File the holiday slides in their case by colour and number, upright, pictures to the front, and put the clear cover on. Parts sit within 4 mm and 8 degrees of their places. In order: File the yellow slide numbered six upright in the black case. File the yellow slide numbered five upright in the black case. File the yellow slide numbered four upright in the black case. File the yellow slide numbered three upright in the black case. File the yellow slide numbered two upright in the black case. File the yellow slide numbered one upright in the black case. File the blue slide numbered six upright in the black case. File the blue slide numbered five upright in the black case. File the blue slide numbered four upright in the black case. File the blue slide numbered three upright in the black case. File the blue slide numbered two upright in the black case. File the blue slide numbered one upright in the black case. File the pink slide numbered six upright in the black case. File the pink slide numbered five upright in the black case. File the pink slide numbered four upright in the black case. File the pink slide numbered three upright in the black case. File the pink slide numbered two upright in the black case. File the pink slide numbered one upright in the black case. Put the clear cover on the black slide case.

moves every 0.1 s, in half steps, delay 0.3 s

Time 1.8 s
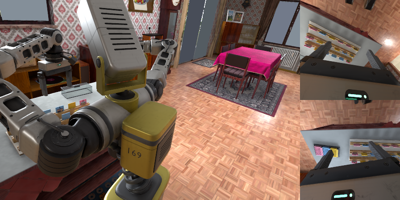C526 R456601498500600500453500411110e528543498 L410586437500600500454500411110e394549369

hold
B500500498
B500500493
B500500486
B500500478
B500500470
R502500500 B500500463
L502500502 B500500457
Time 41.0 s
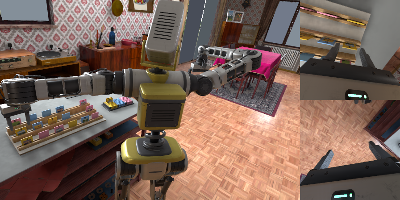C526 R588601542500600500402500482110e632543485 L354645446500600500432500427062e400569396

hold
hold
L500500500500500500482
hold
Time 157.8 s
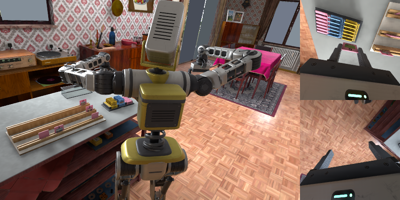C526 R588601542500600500402500482110e632543485 L440631558507600506427509433047e404586491

L571538569502502500500
L550550549502502500500
L526556529
L508550511
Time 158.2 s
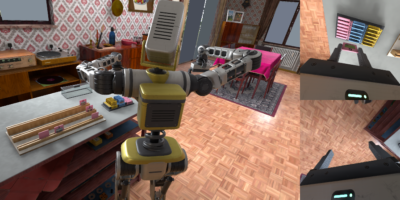C526 R588601542500600500402500482110e632543485 L456632573509599507426511434047e422586506

L501540504
L498530500
L500524500
L500514500
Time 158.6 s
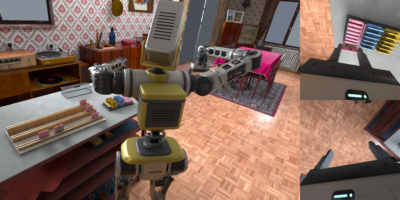C526 R588601542500600500402500482110e632543485 L465643582509599508425512435047e434590511

hold
hold
hold
L500502500
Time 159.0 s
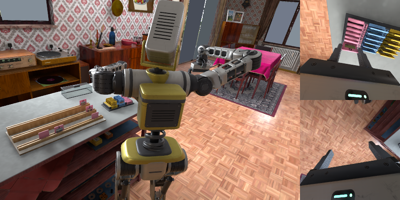C526 R588601542500600500402500482110e632543485 L465649582509599508425512435047e434592510

L500506500
L498510500
L496510499
L498510498
L500510498
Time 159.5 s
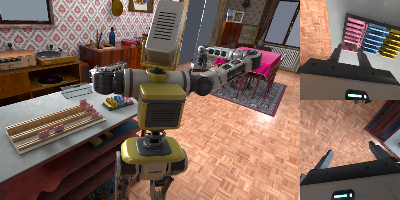C526 R588601542500600500402500482110e632543485 L465650582509599508425512435047e434592510

L502510500498500502500
L502510502495500507500
L502510502493500507500
L502510502493500507500
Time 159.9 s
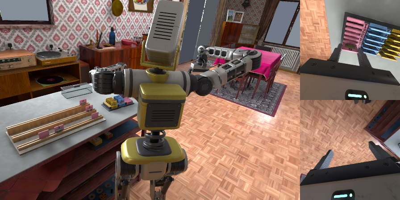C526 R588601542500600500402500482110e632543485 L465652582509599508425512435047e434593510

L502510502493500507500
L502510502493500507500
L502508500495500507500
L502504500497500505500
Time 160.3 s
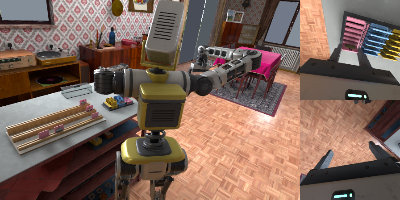C526 R588601542500600500402500482110e632543485 L465655582503600504425505434047e440593512

hold
hold
hold
hold
